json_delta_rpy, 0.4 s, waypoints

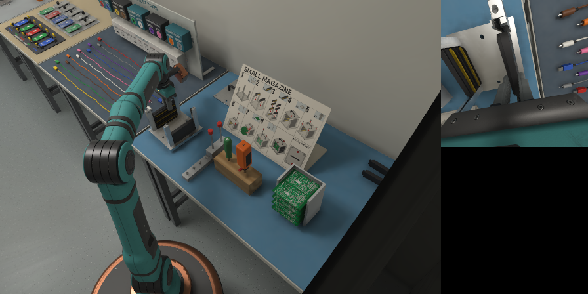R 596 348 107, 0 1 -100, 17 99 1, 17. Base. Camera -100 -608 1142, 47 45 -76, 62 -78 -8

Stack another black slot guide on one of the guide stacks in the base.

{"arm": {"position": {"x": -0.2, "y": 0.7, "z": -3.2}, "grip": 0.27}, "base": {"forward": 0.2, "left": 0.0, "turn_left": 0.0}}
